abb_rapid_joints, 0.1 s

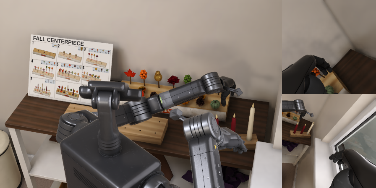R joints 46 127 23 131 136 -85 45, 188 -264 459, 0 0 -100, 100 0 0, 96, tips 15 -12 123, 21 106 124, 4 106 125, -13 107 122, -28 104 102. L joints 68 5 -46 62 9 -80 51, 698 85 164, 18 5 -98, -95 -25 -19, 51, tips 15 -13 125, 24 -79 125, 6 -80 125, -10 -40 66, -21 -39 60. Torso joints 288. Base. Camera -560 -802 1446, 51 58 -63, 72 -69 -6
T_ROB_R: MoveAbsJ [45.7,127.0,22.9,130.9,136.2,-85.1,44.7], vmax, fine, tool0;
T_ROB_R: g_MoveTo 96.0;
T_ROB_R: Set_thumb [15.0,-12.1,123.1];
T_ROB_R: Set_index [21.1,105.7,124.2];
T_ROB_R: Set_middle [3.9,106.3,125.3];
T_ROB_R: Set_ring [-12.5,106.7,121.6];
T_ROB_R: Set_little [-28.2,104.4,102.2];
T_ROB_L: MoveAbsJ [68.3,4.9,-46.3,62.1,8.8,-79.7,50.5], vmax, fine, tool0;
T_ROB_L: g_MoveTo 51.2;
T_ROB_L: Set_thumb [15.0,-13.5,124.6];
T_ROB_L: Set_index [23.7,-79.3,125.4];
T_ROB_L: Set_middle [6.1,-80.0,125.0];
T_ROB_L: Set_ring [-9.7,-40.0,66.0];
T_ROB_L: Set_little [-21.4,-39.0,59.7];
Set_torso [288.1];
Set_base [0.0,0.0,0.0];

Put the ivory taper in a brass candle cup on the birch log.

T_ROB_R: MoveAbsJ [45.6,127.1,23.0,130.9,136.3,-85.1,44.7], vmax, fine, tool0;
T_ROB_R: Set_thumb [14.9,-12.0,123.1];
T_ROB_R: Set_index [21.1,105.6,124.3];
T_ROB_R: Set_ring [-12.6,106.7,121.6];
T_ROB_L: MoveAbsJ [72.4,-0.5,-46.1,58.8,10.8,-82.9,48.7], vmax, fine, tool0;
T_ROB_L: g_MoveTo 51.5;
T_ROB_L: Set_thumb [15.1,-12.7,124.6];
T_ROB_L: Set_index [23.7,-79.5,125.4];
T_ROB_L: Set_ring [-9.7,-40.2,65.9];
T_ROB_L: Set_little [-21.1,-39.2,58.9];
Set_base [0.0,0.2,0.0];
